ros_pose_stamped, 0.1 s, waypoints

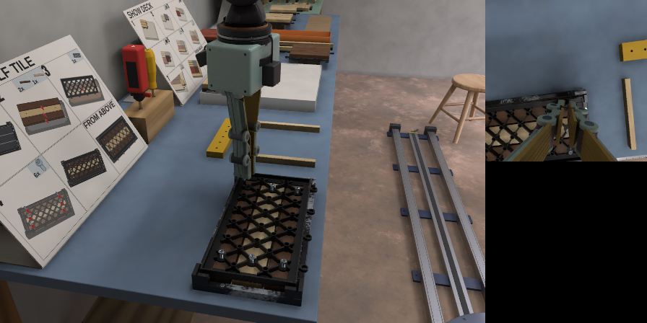R 710 79 37, 0 1 -100, -26 -97 -1, 7. Camera 563 777 452, 18 -85 -50, -98 -21 -1
pose: {position: {x: 0.7097, y: 0.0789, z: 0.0369}, orientation: {x: -0.991, y: 0.131, z: 0.001, w: 0.004}}
gripper: {position: 0.0075}

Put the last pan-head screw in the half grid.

pose: {position: {x: 0.7030, y: 0.0809, z: 0.0280}, orientation: {x: -0.991, y: 0.135, z: 0.000, w: 0.000}}
gripper: {position: 0.0000}
